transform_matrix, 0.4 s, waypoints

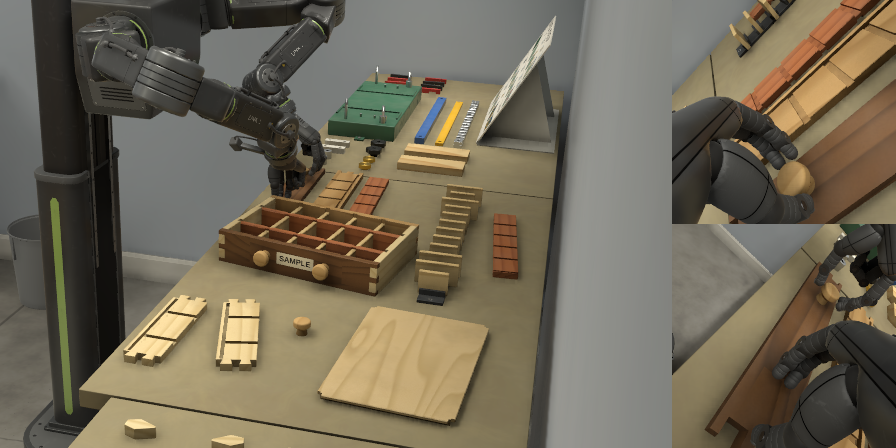R 381 -104 25, 0 -6 -100, 0 100 -6, 39, tips 13 14 104, 20 65 105, 6 65 105, -8 34 56, -18 33 50. L 383 63 38, 0 0 -100, -100 1 0, 29, tips 13 -19 104, 20 -60 106, 6 -60 105, -8 -34 55, -18 -33 50. Base. Camera 883 -1866 720, -20 91 -38, 97 23 4
right matrix: -1.000 0.003 0.004 0.381 0.003 0.998 -0.061 -0.104 -0.004 -0.061 -0.998 0.025; gripper: 0.039; thumb: 0.013 0.014 0.104; index: 0.020 0.065 0.105; middle: 0.006 0.065 0.105; ring: -0.008 0.034 0.056; little: -0.018 0.033 0.050
left matrix: -0.006 -1.000 -0.001 0.383 -1.000 0.006 0.001 0.063 -0.001 0.001 -1.000 0.038; gripper: 0.029; thumb: 0.013 -0.019 0.104; index: 0.020 -0.060 0.106; middle: 0.006 -0.060 0.105; ring: -0.008 -0.034 0.055; little: -0.018 -0.033 0.050
base: 0.000 0.000 0.000

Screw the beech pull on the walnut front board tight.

right matrix: -1.000 0.002 0.003 0.381 0.002 0.997 -0.079 -0.106 -0.003 -0.079 -0.997 0.019; gripper: 0.041; index: 0.020 0.066 0.106; middle: 0.006 0.067 0.106; ring: -0.009 0.034 0.055
left matrix: -0.005 -1.000 -0.003 0.384 -1.000 0.005 0.007 0.064 -0.007 0.003 -1.000 0.037; gripper: 0.020; thumb: 0.013 -0.023 0.104; index: 0.020 -0.054 0.106; middle: 0.006 -0.056 0.105; little: -0.017 -0.033 0.050
